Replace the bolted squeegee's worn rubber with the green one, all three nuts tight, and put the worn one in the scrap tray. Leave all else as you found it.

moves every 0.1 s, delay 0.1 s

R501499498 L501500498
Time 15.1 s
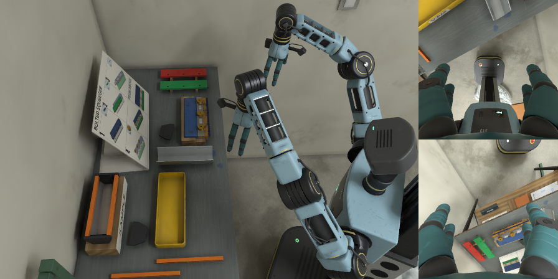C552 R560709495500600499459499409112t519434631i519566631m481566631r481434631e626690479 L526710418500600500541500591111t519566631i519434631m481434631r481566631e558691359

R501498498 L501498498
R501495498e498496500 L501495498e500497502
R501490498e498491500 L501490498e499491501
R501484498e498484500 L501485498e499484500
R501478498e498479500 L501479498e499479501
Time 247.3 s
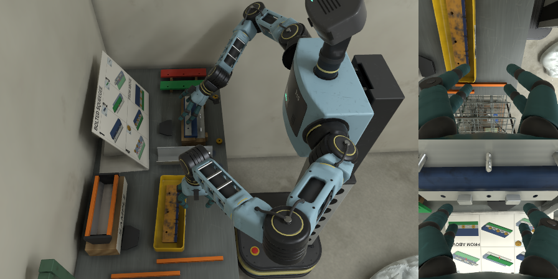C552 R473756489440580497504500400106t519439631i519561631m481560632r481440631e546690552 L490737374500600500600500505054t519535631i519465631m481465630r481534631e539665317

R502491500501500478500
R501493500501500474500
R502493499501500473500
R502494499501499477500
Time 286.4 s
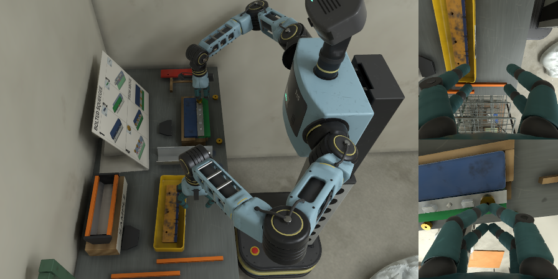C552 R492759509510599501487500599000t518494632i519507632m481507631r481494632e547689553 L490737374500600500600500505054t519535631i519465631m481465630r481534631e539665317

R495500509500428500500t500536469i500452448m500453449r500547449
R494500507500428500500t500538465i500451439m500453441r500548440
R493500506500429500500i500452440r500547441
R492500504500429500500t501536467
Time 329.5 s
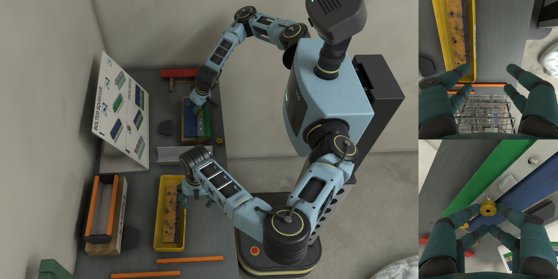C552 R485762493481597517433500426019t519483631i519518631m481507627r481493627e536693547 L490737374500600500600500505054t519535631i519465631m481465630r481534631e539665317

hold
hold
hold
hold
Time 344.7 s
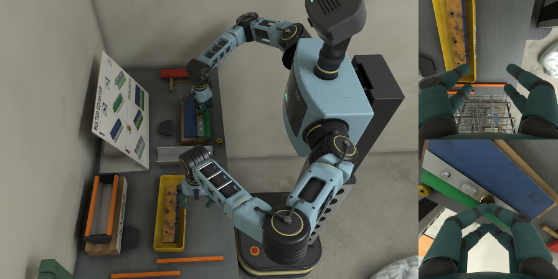C552 R491760493506599508422500562000t519495630i519505631m481505630r481495630e539697546 L490737374500600500600500505054t519535631i519465631m481465630r481534631e539665317

R490499502500421499500i500475484
R489500500501421499500
R490501498501425500500
R493505498500446500500
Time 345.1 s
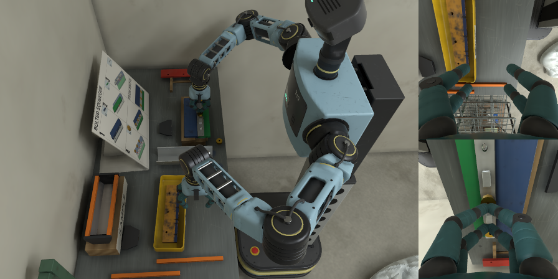C552 R488759494498599510403500478000t519495630i519505631m481505630r481495630e538695547 L490737374500600500600500505054t519535631i519465631m481465630r481534631e539665317

R498509499500474500500
R503508501500514500500
R508508503500546500500
R512507502500568500500
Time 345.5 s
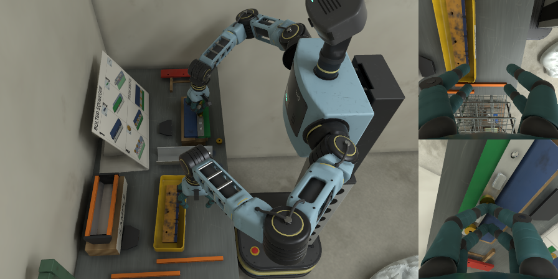C552 R486760494495599509411499455000t519494630i519504631m481505630r481495630e538695547 L490737374500600500600500505054t519535631i519465631m481465630r481534631e539665317

R513507501500577500500
R513507498501580500500
R512507496501581500500
R511507494501581500500
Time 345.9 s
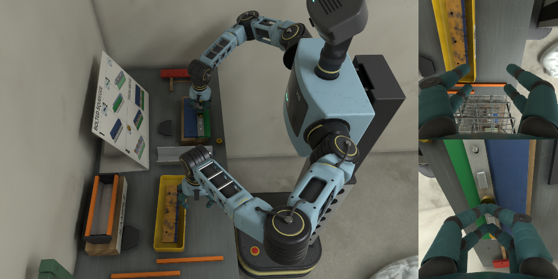C552 R490760494503600509407500536000t519494630i519504630m481505630r481495630e539698546 L490737374500600500600500505054t519535631i519465631m481465630r481534631e539665318

R509507492501581499500
R507507490500581499500
R504507489500581499500
R502507489500581499500
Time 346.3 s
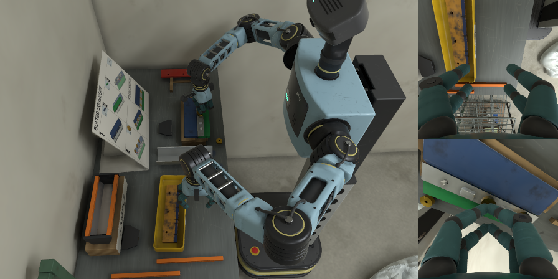C552 R493760491508600503470500596000t519494630i519504630m481505630r481495630e540700546 L490737374500600500600500505054t519535631i519465631m481465630r481534631e539665318

R499507490500581499500e502506498
R497507490500581499500t500513493i500478488m500481489r500519489
R495507491499581499500t500509496i500484492m500487493r500513493
R493507493499581499500t500505498i500490496m500493497r500507497
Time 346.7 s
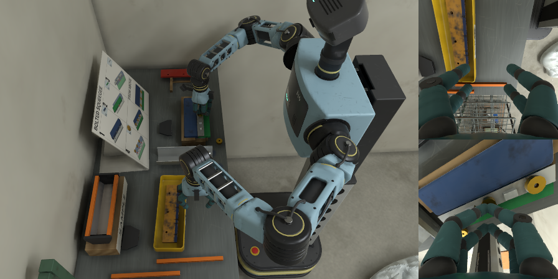C552 R492761487507600495557500582000t518494630i519504630m481505630r481495630e541702546 L490737374500600500600500505054t519535631i519465631m481465630r481534631e539665318

R492507495498581499500i500491497r500506497
R491507497498581499500r500507497
R491507499498581500500i500491496
R491507501498580500500t500507498i500490496m500490496r500509496
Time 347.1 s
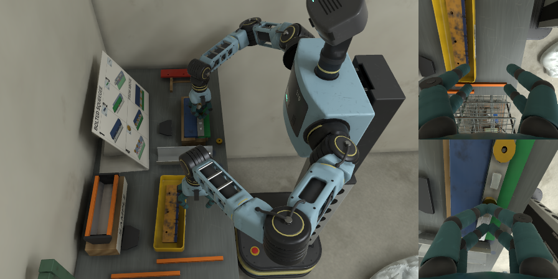C552 R489761485499600491600501507000t518493630i519504630m481506631r481494631e542704545 L490737374500600500600500505054t519535631i519465631m481465630r481534631e539665318

R491507503498580500500t500508497i500489495m500489495r500511495
R492507506498581500500t500509496i500487494m500488494r500512494
R493507507498581501500t500510496i500486493m500487493r500513493
R495507509498581501500t500511496i500485493m500486493r500514493
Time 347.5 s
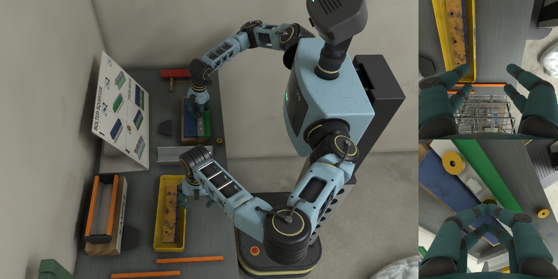C552 R485761487492600495568501426000t518493630i519504630m481505631r481494630e543707544 L490737374500600500600500505054t519535631i519465631m481465630r481534631e539665318

R497507510498581502500t500512495i500484492m500485492r500515492
R499507510499581502500i500483491m500484491r500517492
R501507510499577502500t500513494i500481490m500482490r500518491
R501507507499556502500t500514493i500480489m500481489r500519490
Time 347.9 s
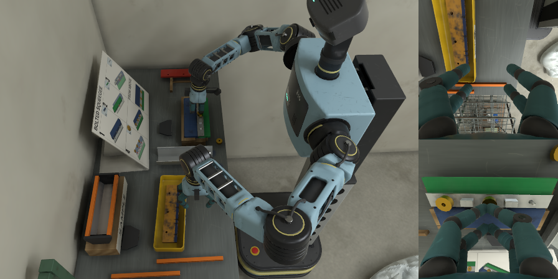C552 R485761491490600502485501401000t518493631i519504630m481505631r481494630e545711542 L490737374500600500600500505054t519535631i519465631m481465630r481534631e539665318

R501507504499532502500t500515493i500479488m500480489r500520489
R500507501m500479488r500521488
R500507500500505501500t500517492i500477487m500478487r500522487
Ri500476486m500477486r500523486
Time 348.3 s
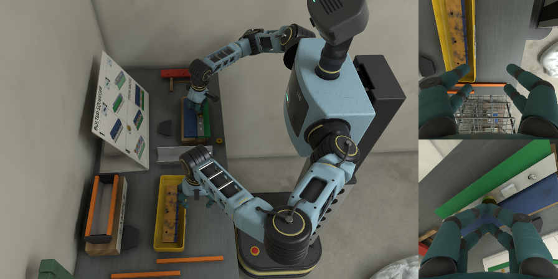C552 R485761492491599505450500413000t518493630i519503630m481505631r481495630e545712541 L490737374500600500600500505054t519535631i519465631m481465630r481534631e539665318

Rt500517491i500476485
hold
R499504498500488501500
R498499494500464501500
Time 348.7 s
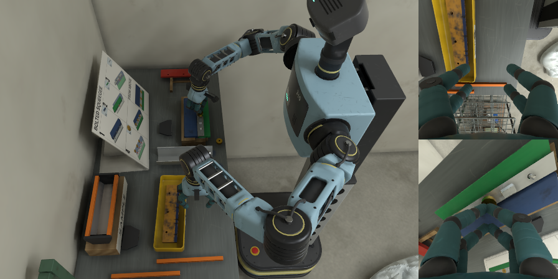C552 R485761492492600505450500413000t518493630i519503630m481505631r481495630e545712541 L490737374500600500600500505054t519535631i519465631m481465630r481534631e539665318

R498496491500442501500
R499496489500428500500
R503497489500423500500
R506498489500421500500t500517492
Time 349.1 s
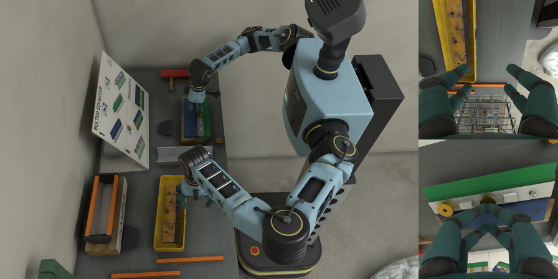C552 R484760489490599499510500401000t519494630i519504631m481505631r481495630e544708544 L489737374500600500600500505054t519535631i519465631m481465630r481534631e539665317

R508499490500421500500
R509499492500421500500
R510500494500421499500
R512500497500421499500
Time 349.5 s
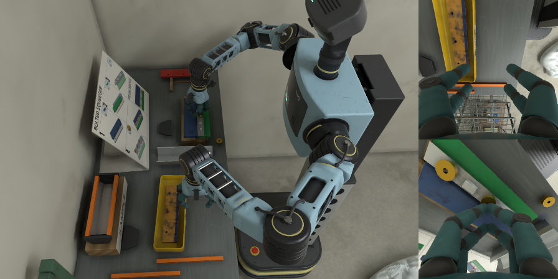C552 R486760486494599492584501446000t519494630i519504631m481505631r481495630e543705545 L490737374500600500600500505054t519535631i519465631m481465630r481534631e539665317

R513500499500421499500
R513499501500421499500
R512499504500421499500
R510499506500420499500
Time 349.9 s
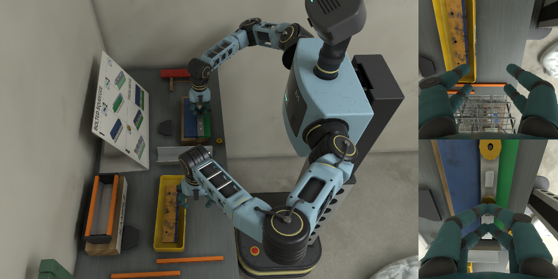C552 R490760485503600491595500532000t519494630i519504631m481505631r481495630e542702546 L490737374500600500600500505054t519535631i519465631m481465630r481534631e539665317

R509500508500420499500
R507500510500421499500
R505500511500421499500
R503500512500421499500
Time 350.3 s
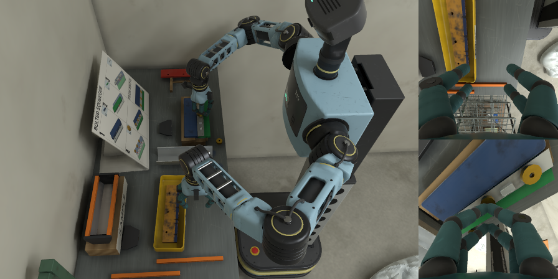C552 R493760488509600497534499594000t519494630i519504631m481505631r481495630e540700546 L490737374500600500600500505054t519535631i519465631m481465630r481534631e539665317

R500499511500421499500
R497499511500421499500
R495499510500421499500
R493499509500420499500
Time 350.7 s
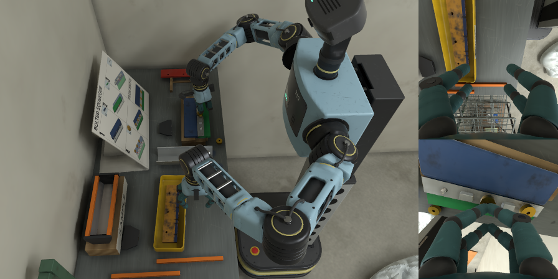C552 R492760492509599506448499586000t519494630i519504631m481505631r481495630e539698546 L490737374500600500600500505054t519535631i519465631m481465630r481534631e539665317

R491499506500420499500
R490500504500421500500
R490500501500421500500
R490500499500421500500
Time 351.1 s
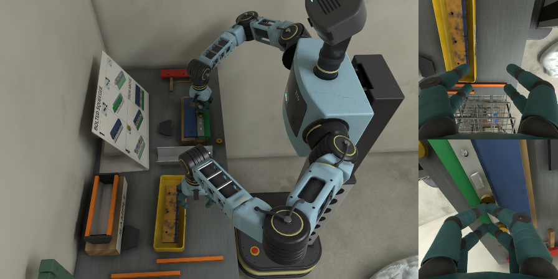C552 R489760494501599510401500512000t519494630i519504631m481505631r481495630e538696547 L490737374500600500600500505054t519535631i519465631m481465630r481534631e539665317

R492502498500434499500
R495507498501458500500
R500509500500494500500
R505508501500531500500
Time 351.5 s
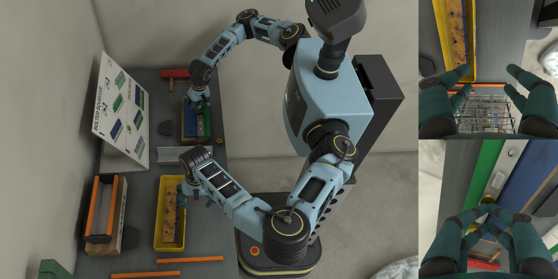C552 R486760494494599509415500448000t519494631i519503631m481505631r481495630e538695547 L490737374500600500600500505054t519535631i519465631m481465630r481534631e539665317

R510508502500559500500
R512507501500574500500
R512507499501579500500
R512507496501580500500
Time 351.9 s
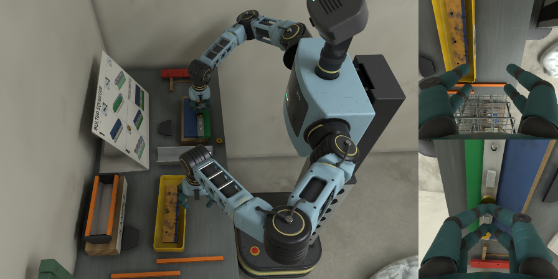C552 R489761494500600510400500505000t518494631i519503631m481505631r481495630e539697546 L490737374500600500600500505054t519535631i519465631m481465630r481534631e539665318

R511507494501581500500
R509507492501581500500
R507507490501581500500
R504507489501581500500
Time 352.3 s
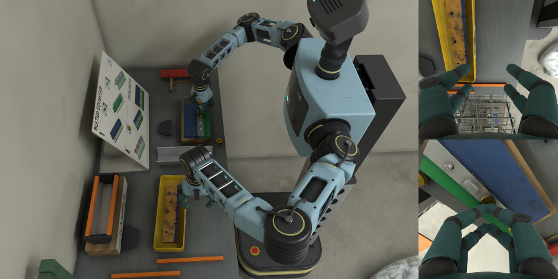C552 R493761492508600505441500581000t518494630i519503631m481505631r481495630e539699546 L490737374500600500600500505054t519535631i519465631m481465630r481534631e539665318

R502507488500581500500
R499507489500581499500
R496507489499581499500
R494507491499581499500
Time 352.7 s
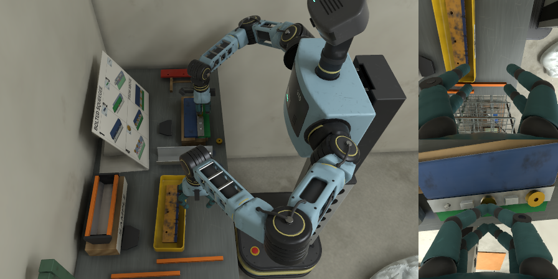C552 R493761488508600497527500596000t518494630i519504631m481505631r481495630e541702545 L490737374500600500600500505054t519535631i519465631m481465630r481534631e539665318

R492507492499581499500
R491507494499581499500
R489507497499581499500
R489507499499581500500
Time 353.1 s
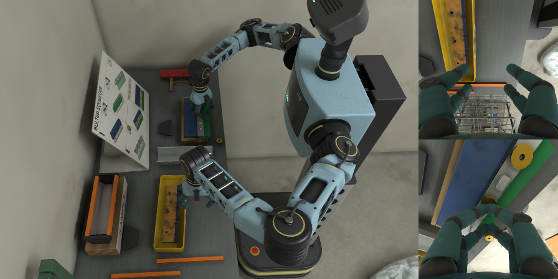C552 R490761485503600491592501538000t518494630i519504630m481505631r481495630e542704545 L490737373500600500600500505054t519535631i519465631m481465630r481534631e539665318

R489507502498581500500
R490507504498581501500
R491507507498580501500
R492507509499580501500
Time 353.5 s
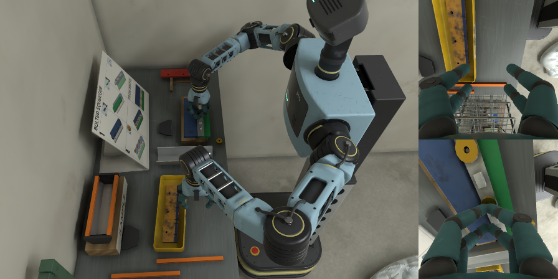C552 R486761485494600492587501451000t518494630i519504630m481505631r481495630e544707544 L490737374500600500600500505054t519535631i519465631m481465630r481534631e539665318

R494507510499581501500
R496507511499581501500e505511495
R499507512499581502500
R502507512499581502500
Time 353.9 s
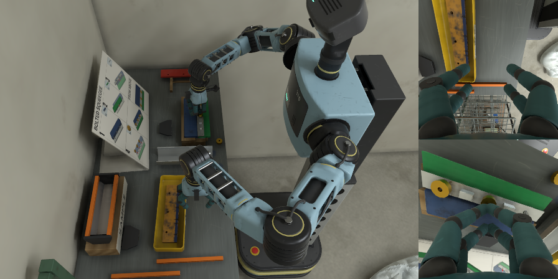C552 R484761489490600500517501401000t518494630i519503630m481505631r481495630e545711542 L490737374500600500600500505054t519535631i519465631m481465630r481534631e539664318

R503507510499568502500
R503507506499544501500
hold
R501507501
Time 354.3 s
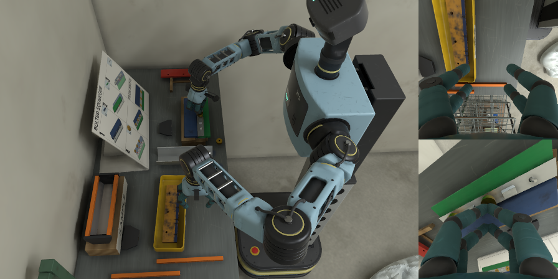C552 R485761492491599505451500413000t518494630i519503630m481505631r481495630e546714540 L490737374500600500600500505054t519535631i519465631m481465630r481534631e539664318

hold
hold
R499502496500477501500
R498497493500452501500
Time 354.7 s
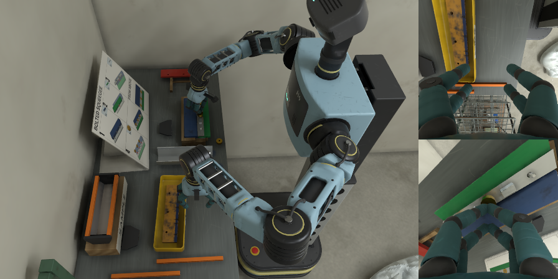C552 R485761492492600505449500414000t518494630i519504630m481505631r481495630e546713541 L490737374500600500600500505054t519535631i519465631m481465630r481534631e539664318

R499496490500431501500
R501496489500424500500
R505497489500421500500
R507498489500421500500
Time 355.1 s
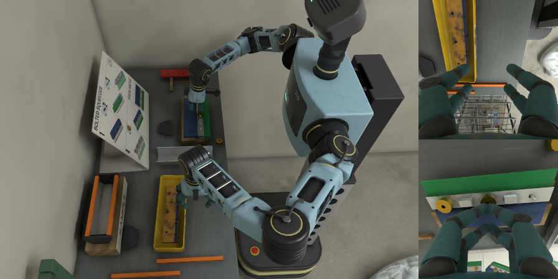C552 R484760489490599498520500402000t519494630i519504631m481505631r481495630e545709543 L489737374500600500600500505054t519535631i519465631m481465630r481534631e539664317

R509500491500421500500
R509500493500421500500
R511500495500421499500
R512500497500421499500
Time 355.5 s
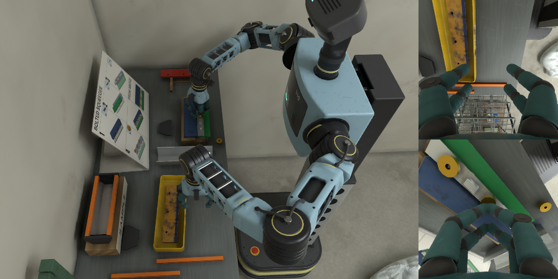C552 R487760486495599491589501454000t519494630i519504631m481505631r481495630e543705545 L490737374500600500600500505054t519535631i519465631m481465630r481534631e539664317

R513499500500421499500
R513499502500421499500
R512499505500421499500
R510500507500420499500
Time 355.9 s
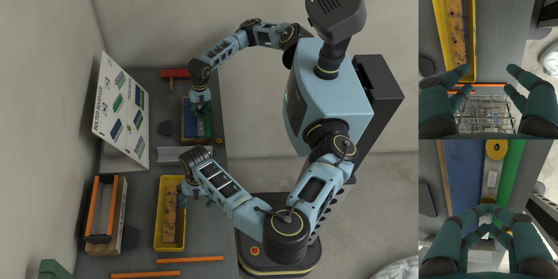C552 R491760485504600491591500541000t519494630i519504631m481505631r481495630e542703545 L490737374500600500600500505054t519535631i519465631m481465630r481534631e539664317

R508500509500420499500
R506500510500421499500
R504500511500421499500
R501499512500421499500
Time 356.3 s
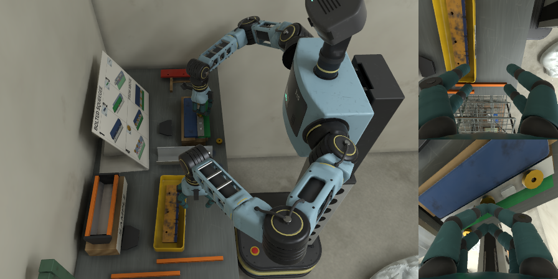C552 R493760488510599498525499597000t519494630i519504631m481505631r481495630e540701545 L490737374500600500600500505054t519535631i519465631m481465630r481534631e539664317

R498499511500421499500
R496499511500421499500
R494500509500421499500
R492499508500421499500
